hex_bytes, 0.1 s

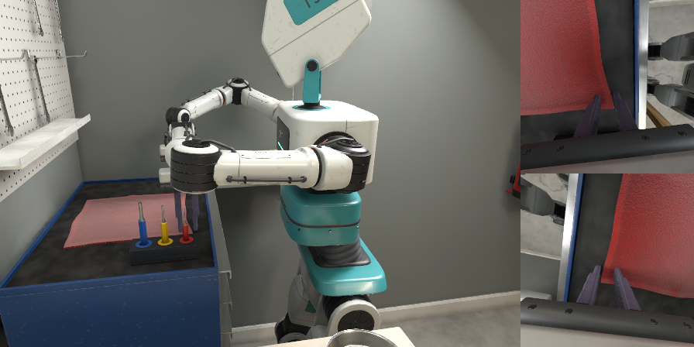R -265 458 1172, 0 100 0, -97 0 -25, 28. L -198 457 911, 0 100 0, 97 0 26, 28. Base. Camera 477, 0 32 95, 100 -1 0

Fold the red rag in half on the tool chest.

8007FD815800800800C717FF80281B800800800C75800800800
